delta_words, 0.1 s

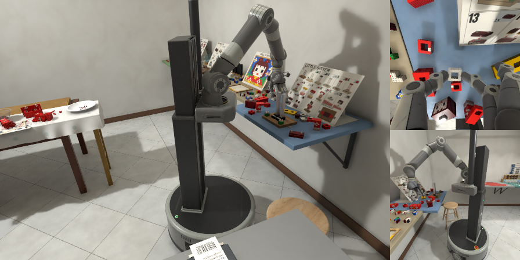R 508 586 1595, 0 100 0, 26 0 -97, 27, tips 0 -27 175, 30 98 175, 0 24 178, -30 99 175. Base. Camera 1427, -3 45 89, 100 7 0

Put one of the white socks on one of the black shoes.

R left 2 up 29 near 21 cw 6 close 15t500505499i500497501m500494498r500500500 B500500500
